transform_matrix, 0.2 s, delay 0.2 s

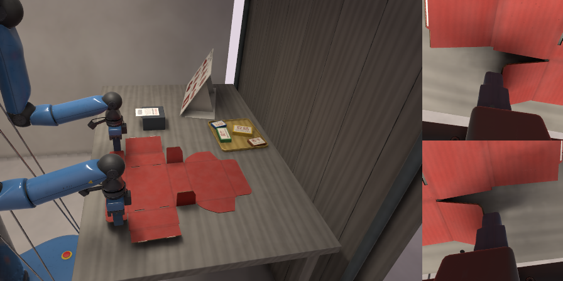R 370 -188 52, 0 -1 -100, 1 -100 1, 0. L 369 223 51, 0 0 -100, 1 -100 0, 0. Base. Camera 431 -904 843, 25 79 -56, 97 -25 8
right matrix: 1.000 0.005 0.003 0.370 0.005 -1.000 -0.009 -0.188 0.003 0.009 -1.000 0.052; gripper: 0.000
left matrix: 1.000 0.007 0.000 0.369 0.007 -1.000 0.002 0.223 0.000 -0.002 -1.000 0.051; gripper: 0.000
base: 0.000 0.000 0.000

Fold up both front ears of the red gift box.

right matrix: 1.000 0.010 0.002 0.371 0.010 -0.990 0.137 -0.204 0.003 -0.137 -0.991 0.013
left matrix: 1.000 0.004 0.001 0.369 0.004 -0.990 -0.138 0.239 0.001 0.138 -0.990 0.014
